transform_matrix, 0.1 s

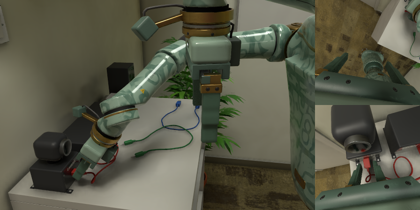R 710 0 842, 56 -10 -82, -19 -98 -1, 32. L 434 199 1089, 0 0 -100, 0 -100 0, 110. Base. Camera 488 591 1280, 4 -91 -41, -100 -2 -4
right matrix: 0.807 -0.193 0.558 0.710 -0.163 -0.981 -0.103 0.000 0.567 -0.008 -0.824 0.842; gripper: 0.032
left matrix: 1.000 0.001 0.001 0.434 0.001 -1.000 -0.001 0.199 0.001 0.001 -1.000 1.089; gripper: 0.110
base: 0.000 0.000 0.000

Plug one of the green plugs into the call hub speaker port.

right matrix: 0.807 -0.194 0.557 0.704 -0.164 -0.981 -0.104 -0.004 0.567 -0.007 -0.824 0.862
